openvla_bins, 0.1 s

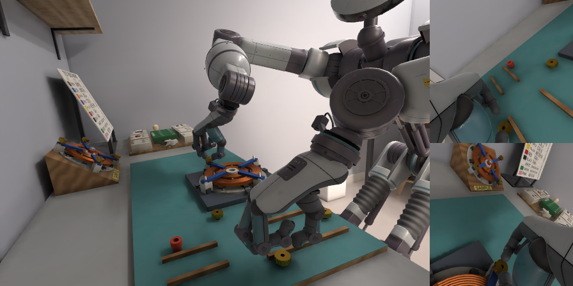R -17 54 787, 10 96 24, -72 -10 68, 8, tips 19 38 133, 26 76 135, 9 56 78. L 109 174 389, 10 96 25, 98 -14 14, 19, tips 24 -31 133, 25 -86 135, 9 -54 93. Base. Camera 313, -9 -97 -25

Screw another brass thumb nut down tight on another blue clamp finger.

128 128 128 128 128 128 0 128 128 128 128 128 128 128 128 128 129 134 130 128 128 128 41 128 128 128 128 128 128 128 128 128 128 128 128
